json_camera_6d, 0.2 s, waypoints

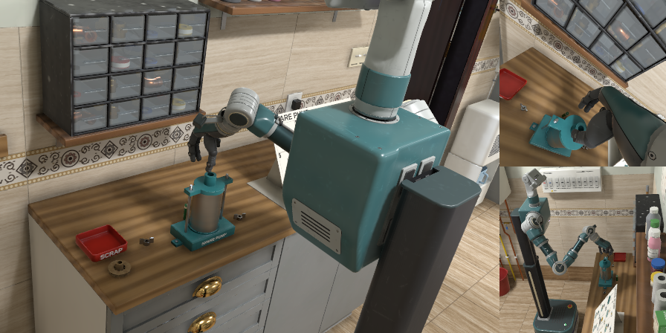R -122 -12 1333, -16 86 48, -60 -47 65, 44, tips 15 18 124, 23 76 125, 6 76 125, -9 40 66, -21 39 60. Base. Camera 1721, 15 -87 -47
{"arm": {"position": [-0.122, -0.012, 1.333], "rotation": [-0.784, 0.189, -0.591, -0.601, -0.470, 0.646], "gripper": 0.044, "thumb": [0.015, 0.018, 0.124], "index": [0.023, 0.076, 0.125], "middle": [0.006, 0.076, 0.125], "ring": [-0.009, 0.040, 0.066], "little": [-0.021, 0.039, 0.060]}, "base": [0.000, 0.000, 0.000]}

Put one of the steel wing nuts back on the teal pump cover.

{"arm": {"position": [-0.125, -0.018, 1.327], "rotation": [-0.784, 0.189, -0.592, -0.601, -0.469, 0.647], "gripper": 0.043, "thumb": [0.015, 0.018, 0.124], "index": [0.024, 0.076, 0.125], "middle": [0.006, 0.076, 0.125], "ring": [-0.009, 0.041, 0.066], "little": [-0.021, 0.039, 0.060]}, "base": [0.000, 0.000, 0.000]}
